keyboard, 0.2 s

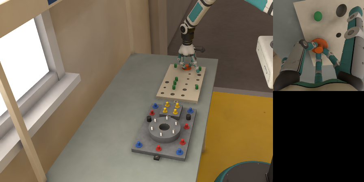R 246 902 1579, 0 100 0, -98 0 -18, 21, tips 0 -18 147, 105 -34 136, 11 15 147, -11 15 147, -107 -35 134. Base. Camera 942, -5 56 83, 100 8 0

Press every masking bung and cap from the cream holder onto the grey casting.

> r13 x15 index -4 2 3 little 4 1 3
